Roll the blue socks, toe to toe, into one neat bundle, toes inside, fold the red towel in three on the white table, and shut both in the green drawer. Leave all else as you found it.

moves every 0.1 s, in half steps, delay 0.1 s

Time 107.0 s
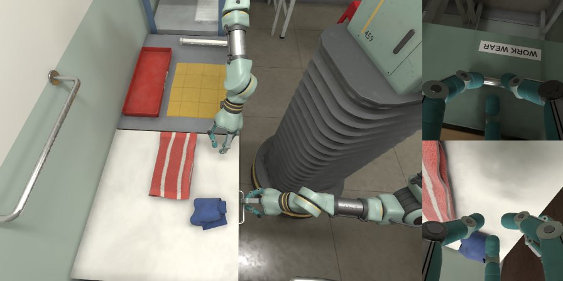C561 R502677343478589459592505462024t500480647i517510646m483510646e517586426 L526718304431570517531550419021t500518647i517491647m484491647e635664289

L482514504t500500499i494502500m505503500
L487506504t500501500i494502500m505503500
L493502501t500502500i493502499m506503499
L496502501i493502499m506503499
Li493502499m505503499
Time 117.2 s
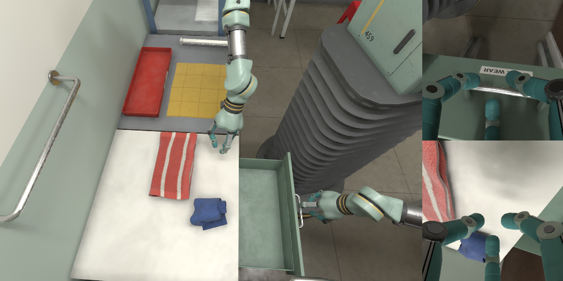C561 R502677343478589459593505462024t500480647i517510646m483510646e517586426 L585711300464592516541531414033t500525647i520486647m480487644e671639270

L491386511485494559500t500499500i500501500e605478568
L463386511486488561500m500501502e578504581
L438396507492478552500i500501500e539534584
L411412500511458537500t500499500
L394432494532438522500i500501500
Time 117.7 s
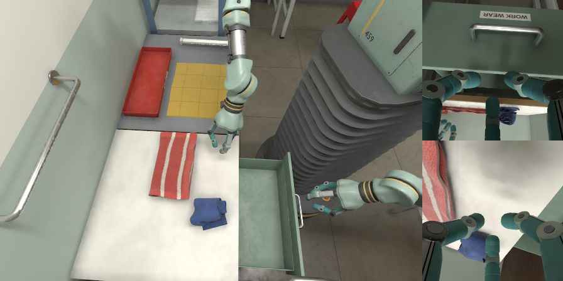C561 R502677343478589459592505462024t500480647i517510646m483510646e517586426 L576689301433574505538540417031t500524647i520488647m480488646e685641285

L383448488552420511500
L379456487566410503500
L377460488574406498500
L376462486575404497500e296606600
L376466486574406496500e283582601
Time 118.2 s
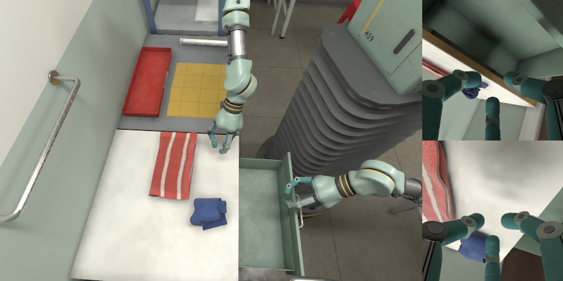C561 R502677343478589459592505462024t500480647i517510646m483510646e517586426 L552680297431572494571566475031t500523647i520488647m480489646e657665303

L376470486571410496500e279556599
L374476488564418497500
L374482488558426497500
L373488489552434497500e325486544
L373492486547440497500e343472521
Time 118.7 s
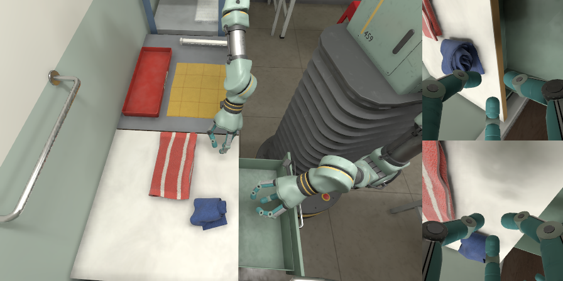C561 R502677343478589459592505462024t500480647i517510646m483510646e517586426 L526677294438578490567559545031t500523647i520488647m480489646e616672321

L373494486544442497500e354462513
L374494485544442497500
L379494487544444499500
L387494487541448499500
L410494490533458499500
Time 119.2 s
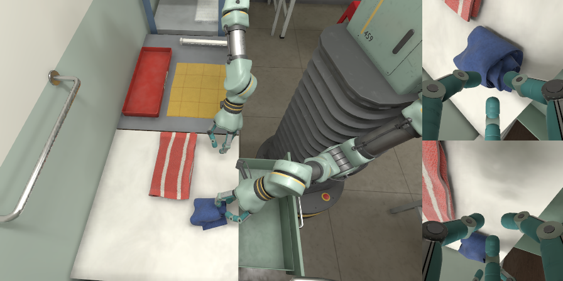C561 R502677343478589459592505462024t500480647i517510646m483510646e517586426 L500676291443582492542537583031t500523647i520488647m480489646e588663324

L435494493524468499500
L466496497
L486496500
hold
hold
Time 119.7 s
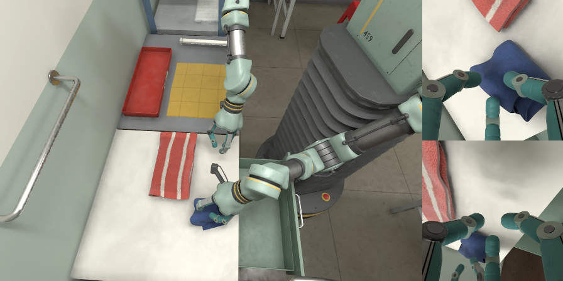C561 R502677343478589459592505462024t500480647i517510646m483510646e517586426 L492676290445583493530528591031t500523647i520488647m480489646e580658325

hold
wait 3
L501496499
hold
hold
hold
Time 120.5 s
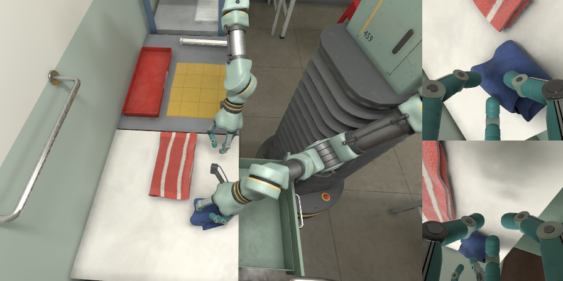C561 R502677343478589459592505462024t500480647i517510646m483510646e517586426 L492676290445583493530528591031t500523647i520488647m480489646e580658325

L503498500t500501500i501500500m499499500
L499500499500502500500t500509500i508496500m492495500
L492506497500506500500t500517500i515491500m485491500
L483514494500510500500t500524500i521488500m479488500
L479526493500512500500t500526500i524486500m476486500
L480540494t500527500i525486500m475486500
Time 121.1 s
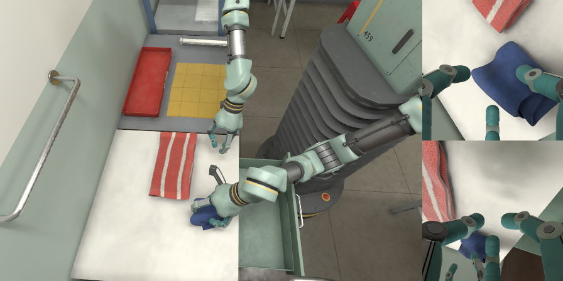C561 R502677343478589459592505462024t500480647i517510646m483510646e517586426 L489678289445583495534528590077t500548647i540477647m460477647e579658322

L485552495t500527500i525486500m475486500
L492552500t500518499i517490499
L496544501t500510499
L499528501m497498499
hold
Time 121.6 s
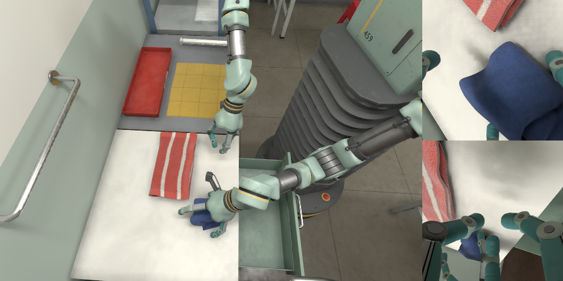C561 R502677343478589459592505462024t500480647i517510646m483510646e517586426 L487688288445583496536528589132t500574647i564463647m436463647e582659319

hold
hold
hold
Lt500494500i496502500m503503500
L504502501t500487500i489506500m510507500
Li489506500m511507500
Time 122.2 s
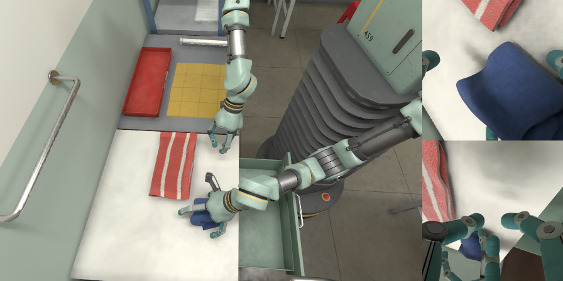C561 R502677343478589459592505462024t500480647i517510646m483510646e517586426 L487689288445583496535528589123t500569647i560465647m439464646e582659319

L504502501t500491500i489506500m511507500
L504500501t500495500i489506500m511507500
L506500503t500496500i489506500m511507500
L507500502t500495500i489506500m511507500
L507500502t500493500i490506500m511506500
